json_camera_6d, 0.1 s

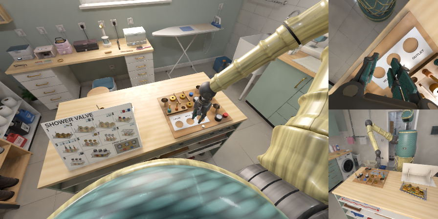R 217 51 799, 0 64 77, -72 -53 44, 34. Base. Head -16 50. Camera 1614, 0 -64 -77
{"arm": {"position": [0.217, 0.051, 0.799], "rotation": [-0.691, 0.554, -0.464, -0.723, -0.532, 0.440], "gripper": 0.034}, "base": [0.000, 0.000, 0.000], "head": [-0.277, 0.877]}

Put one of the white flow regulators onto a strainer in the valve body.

{"arm": {"position": [0.257, 0.069, 0.805], "rotation": [-0.691, 0.560, -0.458, -0.723, -0.525, 0.449], "gripper": 0.034}, "base": [0.000, 0.000, 0.000], "head": [-0.277, 0.877]}
